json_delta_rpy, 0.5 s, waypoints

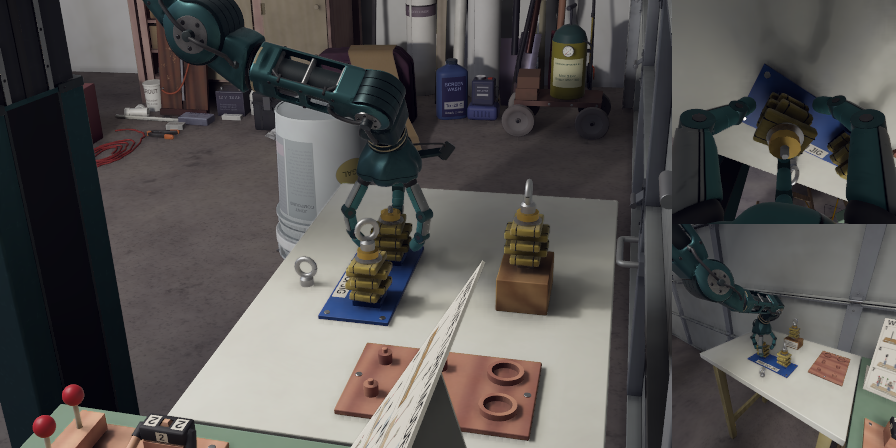R 495 145 51, 0 0 -100, 26 -96 0, 76, tips 0 -46 153, 40 23 152, -40 23 152. Base. Camera 1071 -977 647, -47 78 -42, 87 49 -5

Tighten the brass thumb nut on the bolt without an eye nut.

{"arm": {"position": {"x": 0.2, "y": -0.4, "z": -0.7}, "rotation": {"roll": 0.1, "pitch": 0.0, "yaw": -0.3}, "grip": 0.50, "thumb": {"thumb_x": 0.0, "thumb_y": 1.0, "thumb_z": 0.1}, "index": {"index_x": -1.5, "index_y": -0.4, "index_z": 0.1}, "middle": {"middle_x": 1.0, "middle_y": -1.0, "middle_z": 0.0}}, "base": {"forward": 0.2, "left": 0.0, "turn_left": 0.0}}
